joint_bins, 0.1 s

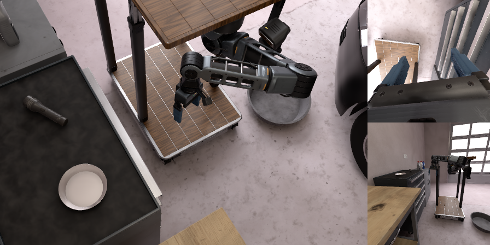R joints -11 109 64 133 -112 -95 33, 521 -281 797, 14 -9 -99, 33 -94 14, 94. Torso joints 100. Camera 1046 -694 1984, -36 28 -89, 51 86 6

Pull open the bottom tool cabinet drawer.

132 122 140 131 142 133 125 255 128
